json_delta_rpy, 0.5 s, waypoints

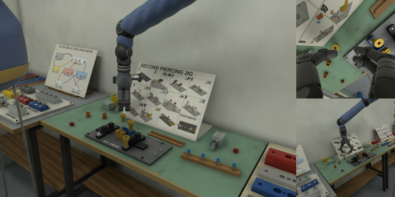R 680 -215 87, -1 0 -100, -93 -36 1, 41, tips 0 -33 159, 15 31 160, -15 31 160. Base. Camera -317 -604 521, 91 25 -34, 27 -96 2

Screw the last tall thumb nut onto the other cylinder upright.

{"arm": {"position": {"x": 17.7, "y": 10.3, "z": 1.0}, "rotation": {"roll": 0.2, "pitch": -0.2, "yaw": 36.5}, "thumb": {"thumb_x": 0.0, "thumb_y": 0.3, "thumb_z": 0.5}, "index": {"index_x": 0.0, "index_y": 0.5, "index_z": 0.0}, "middle": {"middle_x": 0.0, "middle_y": 0.0, "middle_z": 0.1}}}
